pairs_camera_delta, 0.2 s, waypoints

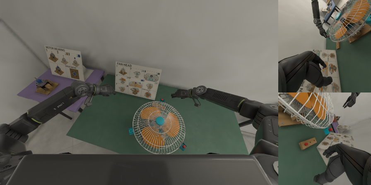R 310 39 754, 8 24 97, -98 -15 12, 61, tips 13 3 105, 20 76 106, 6 76 105, -8 34 55, -18 33 50. L -187 15 624, 2 27 96, -96 26 -5, 18, tips 12 -18 104, 13 -60 105, 5 -37 62, -8 -34 55, -18 -33 50. Base. Head 0 54. Camera 788, 0 -58 -81

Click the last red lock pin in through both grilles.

R: position x=+0 y=+0 z=+0 rotation rx=+0.1 ry=+0.0 rz=+0.0 grip=+1 thumb thumb_x=+0 thumb_y=+0 thumb_z=+0 index index_x=+0 index_y=+0 index_z=+0 middle middle_x=+0 middle_y=+0 middle_z=+0 ring ring_x=+0 ring_y=+0 ring_z=+0 little little_x=+0 little_y=+0 little_z=+0 | L: position x=+1 y=+0 z=+0 rotation rx=+0.0 ry=-0.1 rz=+0.0 grip=-1 thumb thumb_x=+0 thumb_y=+0 thumb_z=+0 index index_x=+0 index_y=+0 index_z=+0 middle middle_x=+0 middle_y=+0 middle_z=-1 ring ring_x=+0 ring_y=+0 ring_z=+0 little little_x=+0 little_y=+0 little_z=+0 | base forward=-4 left=+0 turn_left=+5.0 | head pan=+0.2 tilt=+0.1
